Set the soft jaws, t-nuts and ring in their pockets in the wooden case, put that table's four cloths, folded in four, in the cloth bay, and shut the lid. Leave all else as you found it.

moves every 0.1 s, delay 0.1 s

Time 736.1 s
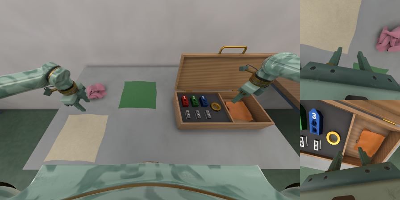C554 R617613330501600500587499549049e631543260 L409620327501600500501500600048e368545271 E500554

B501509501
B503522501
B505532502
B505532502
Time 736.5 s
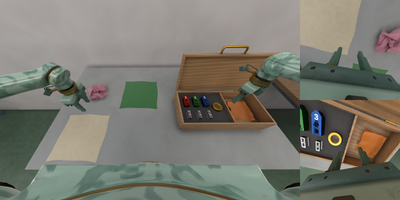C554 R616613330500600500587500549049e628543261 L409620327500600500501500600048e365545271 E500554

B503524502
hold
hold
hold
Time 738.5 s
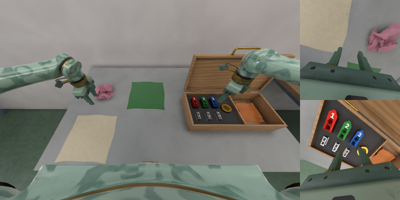C554 R589608330500600500567500574049e626543270 L422616336501600500501500600048e377545284 E500554

R452496502500486500500 L522492516
R452496503500486500500e480497529 L522491516501501501500
R451497504500486500500 L522491517
R452497504500486500500 L522492516
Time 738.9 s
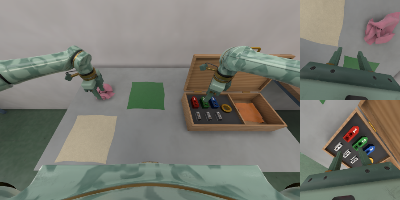C554 R568607331501600500551500586049e618543283 L431612343500600500502500600048e384544292 E500554

R452497504500486501500 L523493515
R452497504500486501500 L524494515
R452497505500486501500 L524494515
R454497508500486500500 L524495514
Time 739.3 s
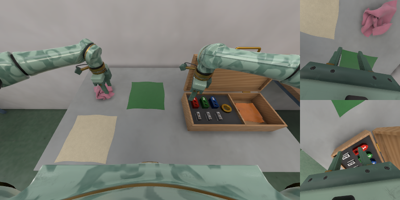C554 R550606333500600500534500594049e609543292 L440610349500600500502500600048e391544298 E500554

R455498512501487500500 L525495514
R458499519501488500500 L525495514
R462499525500489501500 L525495514
R467499530500489501500 L524496513
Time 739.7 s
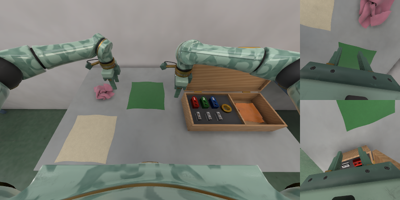C554 R529605340501600500514500599049e589544304 L452607356500600500502500600048e404543305 E500554

R471499534501490500500 L524496513
R479499534501494500500 L521496512
R487499533501497500500 L519496510
R495499529 L516497508
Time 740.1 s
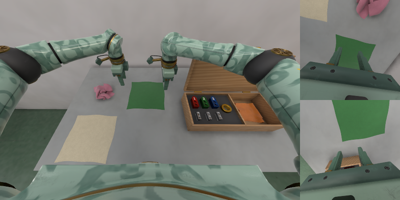C554 R518605354500600499502501600049e573546309 L461606361500600500502500600048e414542309 E500554

R498500525 L514497507
R500500516 L508498504
hold
R502499501
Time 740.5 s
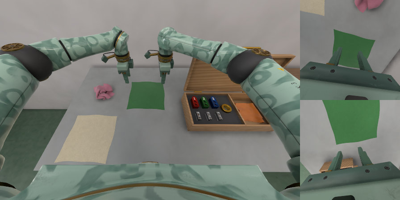C554 R517605362500600499501501600049e567546310 L466605364500600500502500600048e418542310 E500554

hold
hold
hold
R501500499
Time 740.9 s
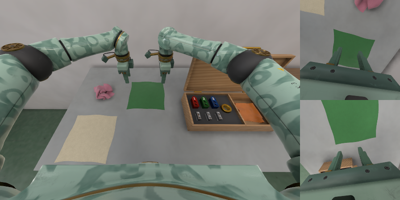C554 R517605362500600500501500600049e567546310 L466605364500600500502500600048e418542310 E500554

hold
hold
hold
R501502500 L500502500
R501508500e502513501 L500508500e499504502
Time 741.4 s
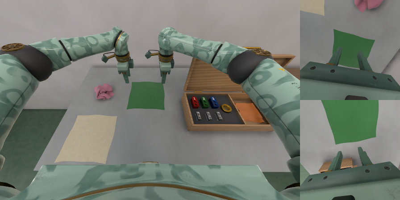C554 R518605362500600500501500600049e568546310 L466605364500600500502500600048e418542310 E500554

R500516500e504524503 L500516500e498510504
R500524500e505532504 L500523500499500500500e496517505
R499528500e504534504 L499528501e496520505
R500529499e504532504 L499529500e496521505
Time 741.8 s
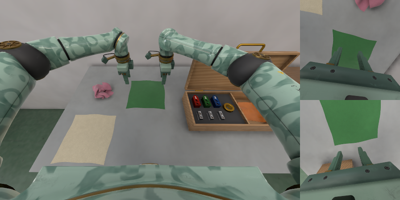C554 R518606360500600500502500600049e569549309 L466606362500600500502500600048e417540310 E500554

R500526499e504529504 L500526499e496520505
R500521499e505524505 L500520499e495517505
R500521499e505524505 L500520499e495518505
R500519499e505523506 L500520499e495518505
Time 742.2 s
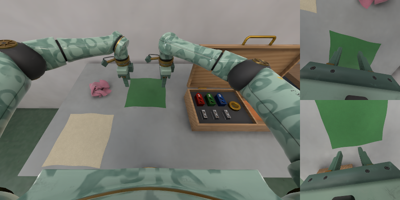C554 R518608357500600500502500600049e570552308 L466608359500600500502500600048e416539309 E500554

R500516500e506520506 L500516500e495515505
R500510499e506515506 L500510499e494511505
L500502499501500500500e496503502
R500499499
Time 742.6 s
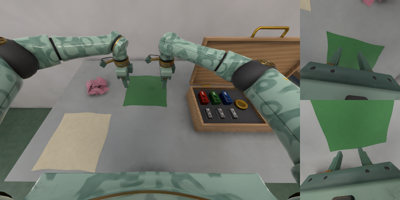C554 R518605353500600500502500600049e573551306 L465605355500600500502500600048e413536307 E500554

hold
hold
hold
R500509503 L501509503
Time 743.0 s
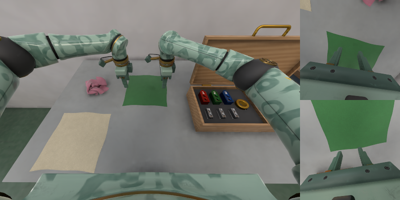C554 R518605353500600500502500600049e573551306 L465605355500600501502499600048e413536307 E500554

R500517506 L501518506
R501524510501500501500 L501526509
R501528512 L500528511
R501530512 L501530512500500500500
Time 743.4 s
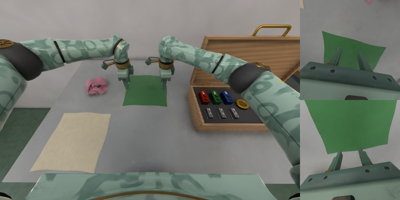C554 R518611355500600500502500600049e571554306 L466611357500600500502500600048e416540308 E500554

R501529511 L501529511
R500522507 L501522507
R500514503 L501514502
R500508500 L500508500
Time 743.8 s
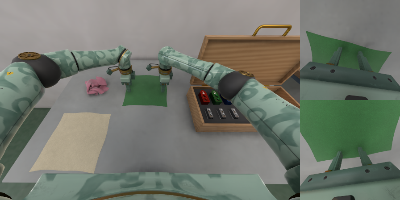C554 R518623359500600500502500600049e566560305 L466623361500600499502501600048e422547309 E500554

R500506499 L500506499
R500504500 L500505499
R500503500500500500497
hold
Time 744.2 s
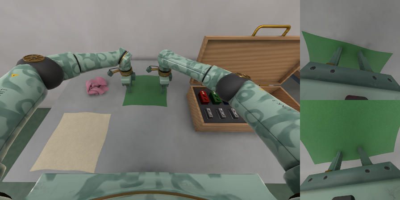C554 R518625360500600500501500600049e565562305 L466625362500600500502500600048e422548309 E500554

hold
R500503501500500500495 L500505499499500499492
hold
hold
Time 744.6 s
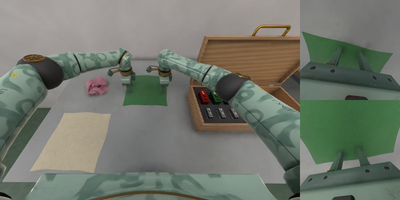C554 R518625360500600500501500600041e565562305 L466625362500600500502500600041e422549309 E500554

hold
R501503500501501500493 L500505499500500500494
hold
L500505499499500500500
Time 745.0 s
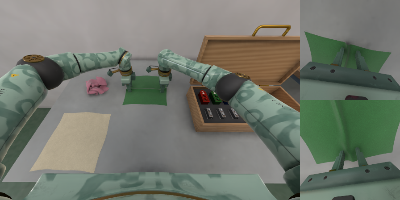C554 R518625360500600500502500600034e565562305 L466625362500600500502500600035e422548309 E500554

hold
R500503501500500500495 L500505499500500500494
hold
hold
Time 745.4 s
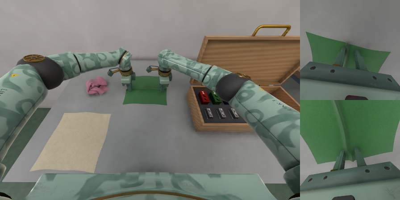C554 R518625360500600500502500600029e565562305 L466625362500600500502500600029e422548309 E500554

hold
R501503500500500500494 L500505499499500500494
hold
hold
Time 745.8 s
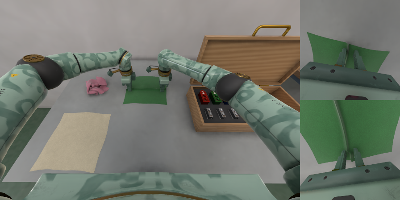C554 R518625360500600500502500600024e565562305 L466625362500600500502500600024e423548309 E500554

hold
R500503500501500500494 L499505499500500500494
hold
hold
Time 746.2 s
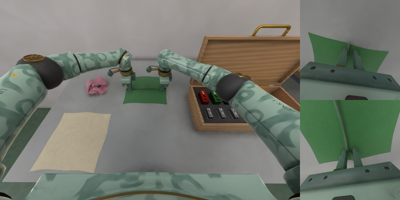C554 R518625360500600500502500600018e565562305 L466625362500600500502500600018e422548309 E500554

R501503501
R501503501500500500494 L500505499499500499493
hold
hold
